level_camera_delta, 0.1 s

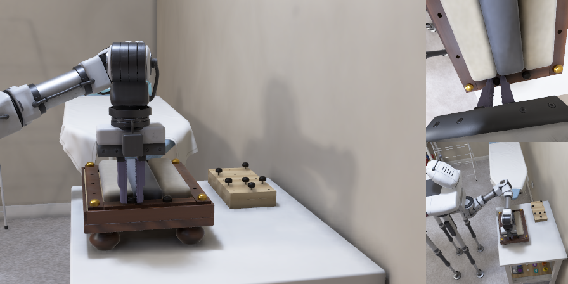R -132 286 913, 1 100 -1, 97 -1 24, 15. Base. Camera 384, 0 20 98, 100 -2 0

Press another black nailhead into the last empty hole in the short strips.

R500514500500500501485 B500500500
